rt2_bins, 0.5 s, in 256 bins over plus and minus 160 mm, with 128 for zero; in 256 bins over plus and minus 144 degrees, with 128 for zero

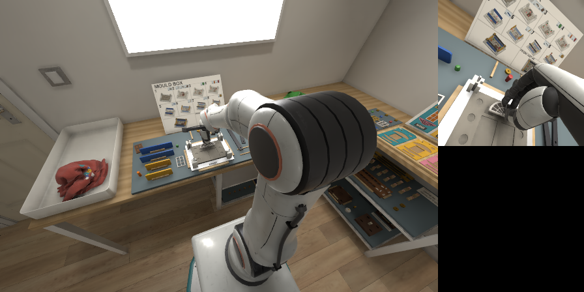R 587 -5 71, 0 0 -100, 99 -16 0, 7, tips 20 55 176, 35 82 180, 9 84 176, -15 61 79, -31 59 72. Base. Camera 16 130 669, 64 -23 -74, -34 -94 0

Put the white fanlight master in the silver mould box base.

0 125 131 120 128 127 128 255 128 128 128 128 128 128 128 128 128 128 128 128 128 128 128 128 128 128
